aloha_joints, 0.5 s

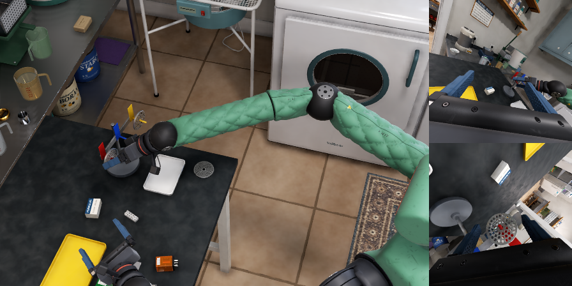R joints 97 -12 -95 63 -105 37 -111, 867 516 159, 45 67 -59, -44 75 50, 88. L joints 6 39 50 128 -120 69 15, 573 691 267, 100 3 -7, 5 -94 33, 110. Torso joints 496. Camera -304 826 1711, 53 -31 -79, -54 -84 -4
[0.109, 0.675, 0.876, 2.234, -2.094, 1.211, 0.255, 1.00, 1.698, -0.202, -1.662, 1.094, -1.835, 0.648, -1.936, 0.80, 0.496]

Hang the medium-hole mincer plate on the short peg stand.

[0.109, 0.675, 0.876, 2.234, -2.094, 1.211, 0.255, 1.00, 1.771, -0.089, -1.661, 1.361, -1.943, 0.708, -1.720, 1.00, 0.496]
